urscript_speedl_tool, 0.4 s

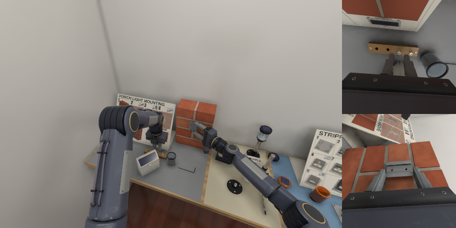R 144 563 623, -63 0 77, 0 -100 0, 63. L -81 672 576, 0 100 0, 94 0 -33, 22. Base. Camera 746, 0 59 81, 100 0 0

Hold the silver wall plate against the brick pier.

speedl(in_tool([-0.009, 0.000, 0.005, 0.00, 0.00, 0.00]), a=5) # right
rq_move(131) # right
speedl(in_tool([0.000, 0.000, 0.000, 0.00, 0.00, 0.00]), a=5) # left
rq_move(205) # left
set_base([0.000, 0.000, 0.000])
